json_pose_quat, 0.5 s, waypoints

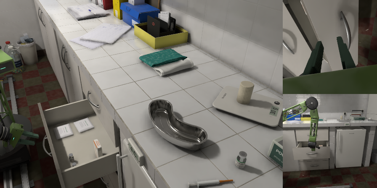R 713 67 170, 24 75 -61, -19 -58 -79, 34. Base. Camera 1748 -204 1059, -60 58 -55, 70 71 -1
{"arm": {"position": [0.713, 0.067, 0.170], "rotation": [0.436, -0.886, 0.141, -0.067], "gripper": 0.034}, "base": [0.000, 0.000, 0.000]}

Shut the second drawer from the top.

{"arm": {"position": [0.673, 0.077, 0.095], "rotation": [0.508, -0.848, 0.131, -0.079]}}
